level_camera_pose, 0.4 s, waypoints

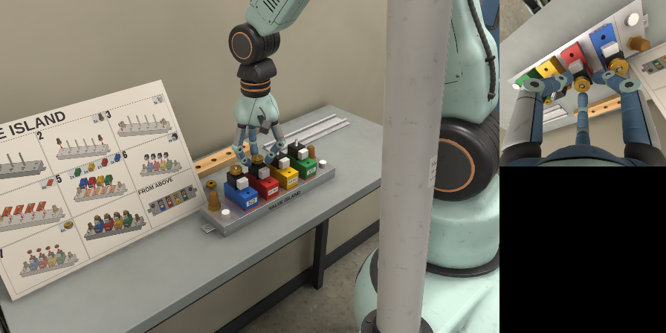R 2 469 776, 0 100 0, -94 0 33, 35, tips 0 -25 147, 22 13 146, -22 13 147. Base. Camera 586, -2 54 84, 100 3 0
R501617444500600500406500533035t500500500i500500500m500500500 B500500500

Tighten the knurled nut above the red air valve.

R501617444500600500418500443035t500499500m500501500
